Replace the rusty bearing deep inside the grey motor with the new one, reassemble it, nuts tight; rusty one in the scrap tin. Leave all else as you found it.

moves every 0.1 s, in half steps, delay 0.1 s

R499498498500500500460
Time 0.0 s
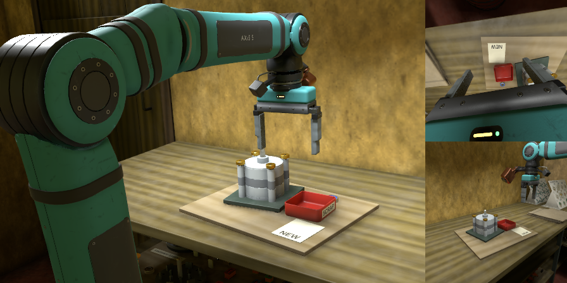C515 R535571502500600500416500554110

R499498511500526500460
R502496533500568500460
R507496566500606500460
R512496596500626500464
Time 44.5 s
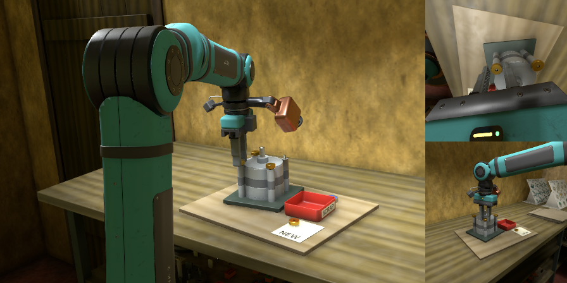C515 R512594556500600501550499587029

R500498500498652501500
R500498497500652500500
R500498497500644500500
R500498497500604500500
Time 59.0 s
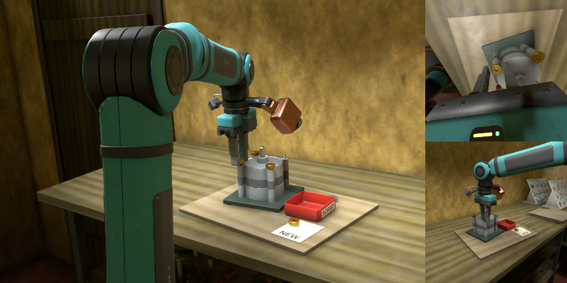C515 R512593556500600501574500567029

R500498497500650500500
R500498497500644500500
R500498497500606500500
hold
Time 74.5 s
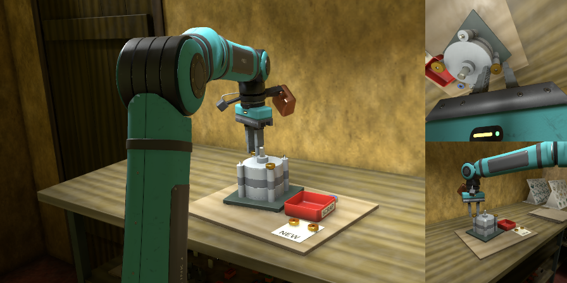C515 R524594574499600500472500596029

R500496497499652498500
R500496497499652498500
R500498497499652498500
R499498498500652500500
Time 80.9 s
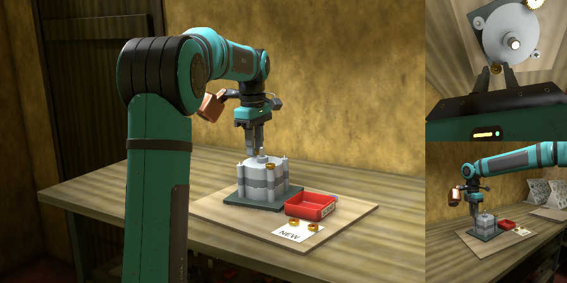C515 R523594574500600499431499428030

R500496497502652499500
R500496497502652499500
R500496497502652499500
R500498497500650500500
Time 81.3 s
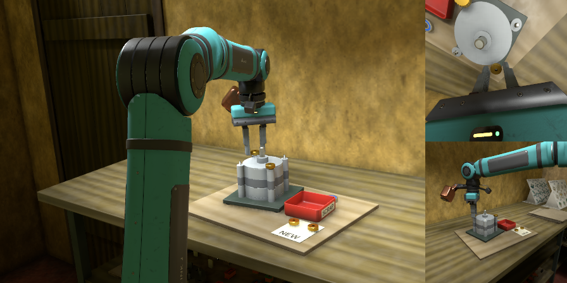C515 R524594574500600500401500514030

R499498498500650500500
R499498498500652500500
R499498498502652499500
R500496497502652499500
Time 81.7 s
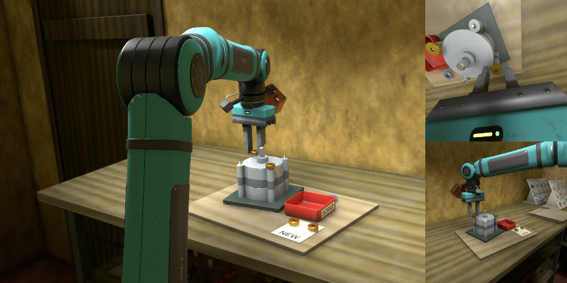C515 R523594574500600500444500583030

R500496497500652500500
R500498497500652500500
R500498497498650501500
R500498497500650500500
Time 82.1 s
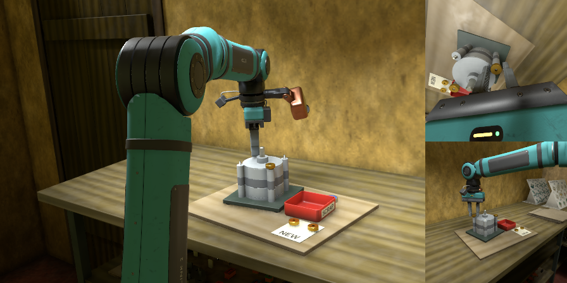C515 R523594574500600501524499597030

R500496497500650500500
R500498497500652500500
R500498497498652501500
R502498499498652501500
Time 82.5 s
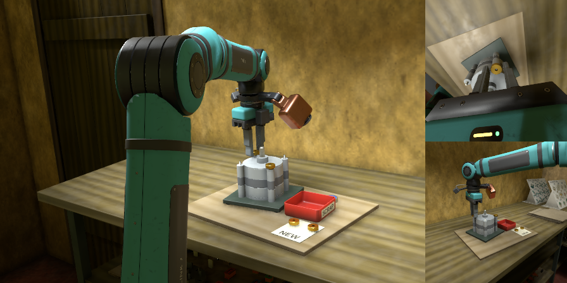C515 R523594574500600501583499556030

R502498499498644501500
R500498500498604501500
R499496498500560500500
hold
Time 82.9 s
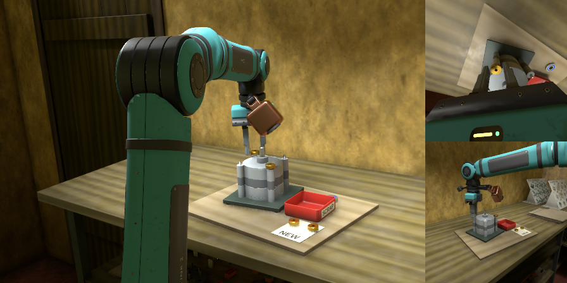C515 R523594574500600500599500485030

R500496497
hold
hold
R500498497500484500470
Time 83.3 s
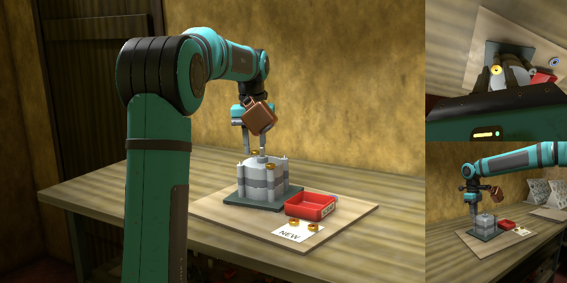C515 R523594574500600500598500482030

R500498497500464500500
R500496497500426500500
R500496497500390500500
R500496497500366500500
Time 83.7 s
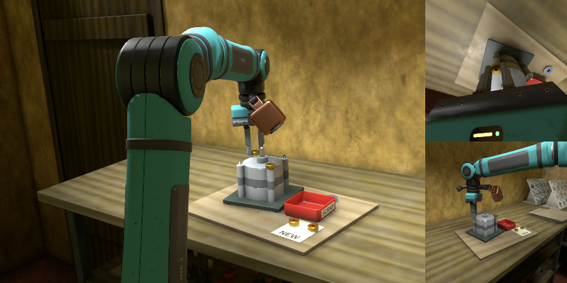C515 R524594574500600500599500514020

R500496497500354500500
R500496497500350500500
R500496497500350500500
R500496497500348500500
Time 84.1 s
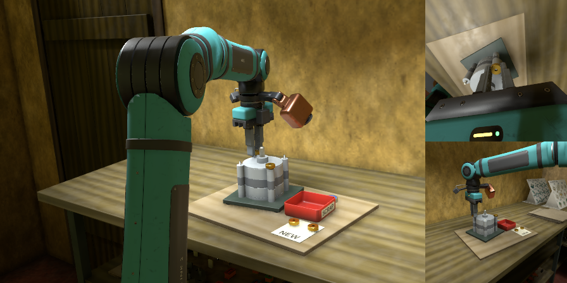C515 R523594574500600500558500582020

R500496497500348500500
R500496497500348500500
R500496497500350500500
R500494497500350500500
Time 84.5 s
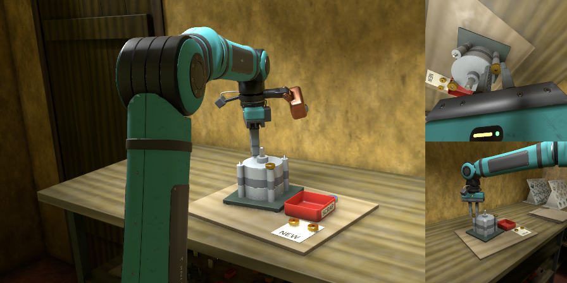C515 R523594574500600500478500598020

R500494497500348500500
R500494497500348500500
R500494497500348500500
R500494497500348500500
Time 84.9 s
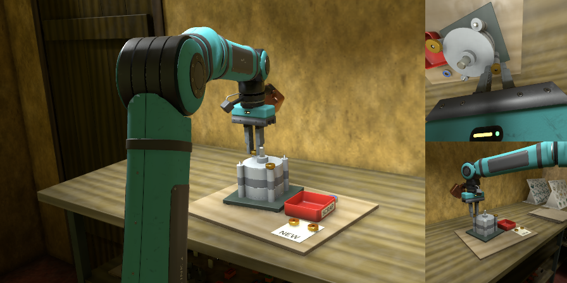C515 R524594574500600500413500549020

R500494497500348500500
R500494497500348500500
R500494497500350500500
R500494497500350500500
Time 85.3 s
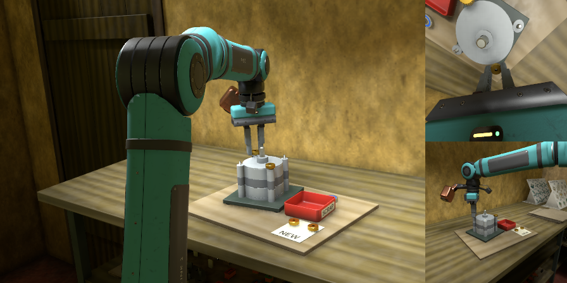C515 R524594574500600500405500468020

R500492497500348500500
R500492497500348500500
R500492497500348500500
R500492497500348500500
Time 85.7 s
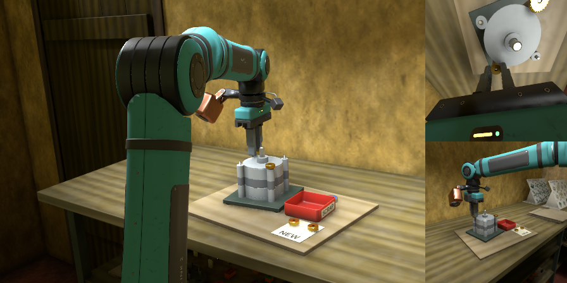C515 R524594574500600500460500408020

R500492497500348500500
R500492497500348500500
R500492497500350500500
R500492497500350500500
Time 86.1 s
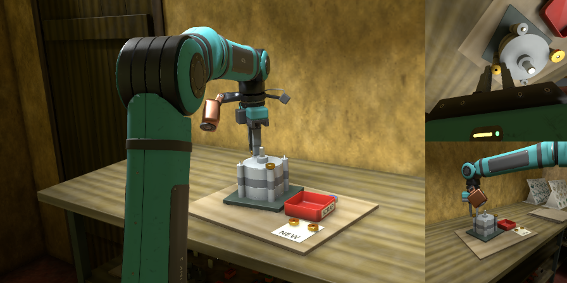C515 R524594574500600500532500405020

R500492497500356500500
R500492497500394500500
hold
hold
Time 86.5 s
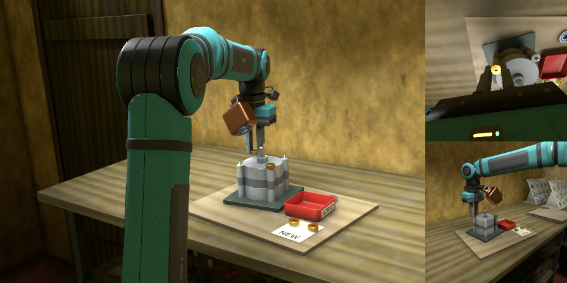C515 R524594574499600500588500452020

hold
hold
hold
R500494497500506500510
R500496497500520500509
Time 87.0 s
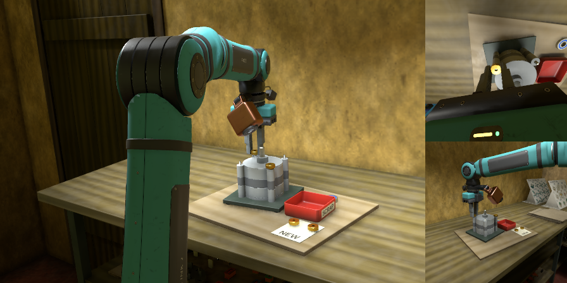C515 R524594574500600500589500455020

R500496497500556500500
R500500500500594500500
R500500500500622500500
R500500497500634500500
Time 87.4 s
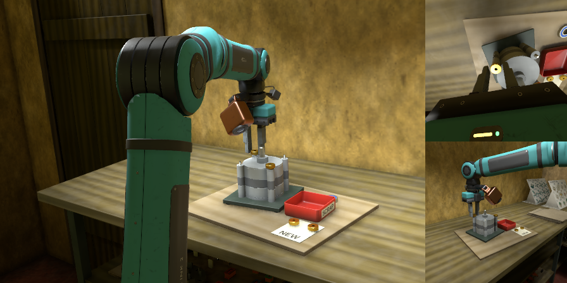C515 R523593574500600500570500428029

R500498497500638500500
R500498497500640500500
R500498497500640500500
R500498497500640500500
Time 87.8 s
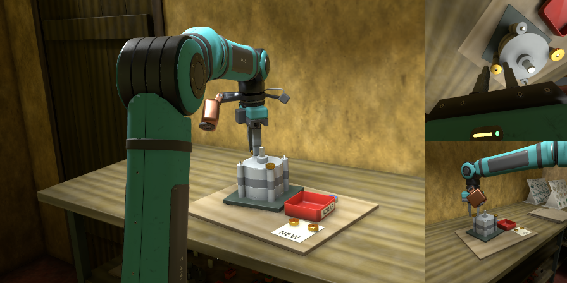C515 R523593574500600500501500400029

R500498497502640499500
R500498497503640500500
R500496497503640500500
R500496497501640502500
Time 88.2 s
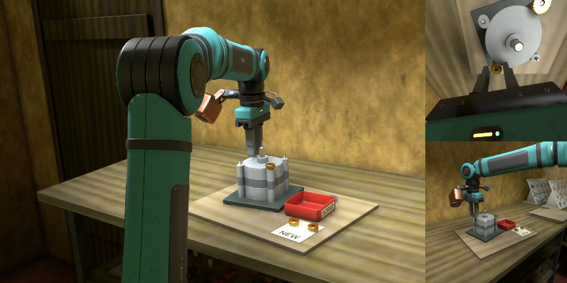C515 R523594574500600500431500428029

R500496497500640500500
R500498497500640500500
R500498497500640500500
R500498497502640499500
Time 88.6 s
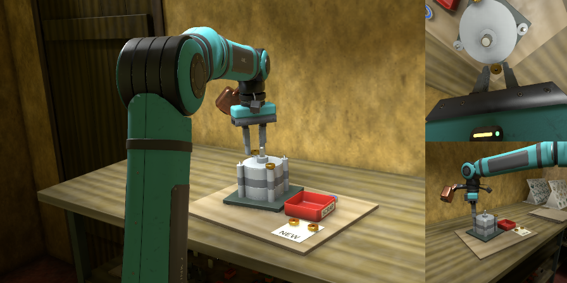C515 R523594574500600500400500497029

R500498497502640499500
R499498498502632499500
R499496498500598500500
hold
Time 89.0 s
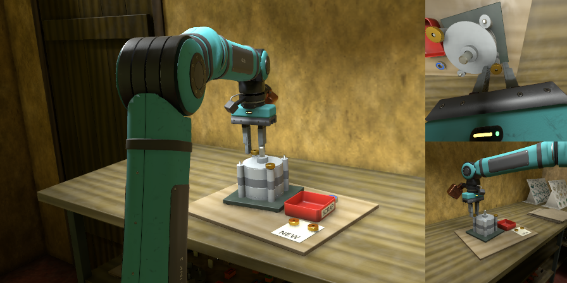C515 R523594574500600500425500566029

hold
hold
hold
hold
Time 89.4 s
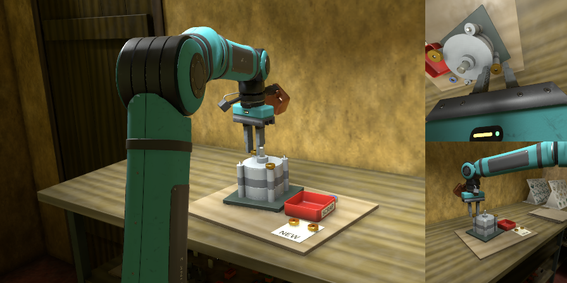C515 R523593574500600500436500577029

R500498497500492500471
R500498497500480500500
R500496497500446500500
R500496497500412500500
R500496497500388500500
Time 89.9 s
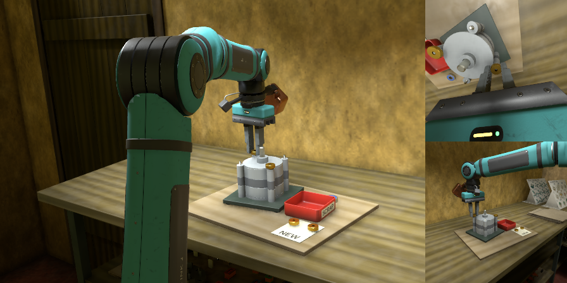C515 R523593574500600500425500566022

R500494497500376500500
R500494497500374500500
R500494497500372500500
R500492497500372500500
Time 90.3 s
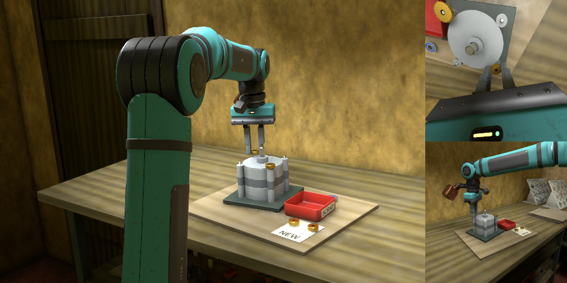C515 R523593574500600500400500505022

R499492498500378500500
R499492498500410500500
R499492498500448500500
hold
